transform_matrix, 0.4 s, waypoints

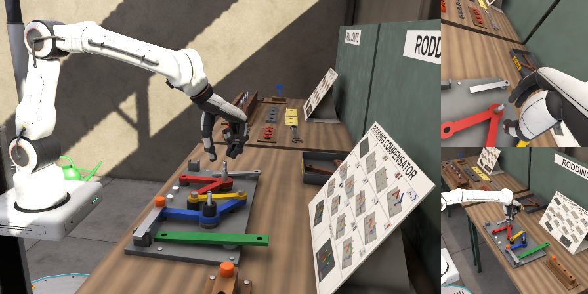R 657 14 990, 1 0 -100, 76 65 0, 40, tips 21 36 177, 33 98 178, 9 98 178, -14 57 94, -30 55 85. Base. Camera 794 -997 1341, -13 94 -31, 99 14 2
matrix: -0.648 0.761 0.008 0.657 0.761 0.648 -0.002 0.014 -0.007 0.005 -1.000 0.990; gripper: 0.040; thumb: 0.021 0.036 0.177; index: 0.033 0.098 0.178; middle: 0.009 0.098 0.178; ring: -0.014 0.057 0.094; little: -0.030 0.055 0.085
base: 0.000 0.000 0.000

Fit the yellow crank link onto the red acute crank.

matrix: -0.914 0.405 0.005 0.658 0.405 0.914 0.000 -0.036 -0.005 0.002 -1.000 0.990; gripper: 0.034; thumb: 0.021 0.038 0.176; index: 0.033 0.095 0.178; middle: 0.009 0.095 0.178; little: -0.030 0.056 0.085
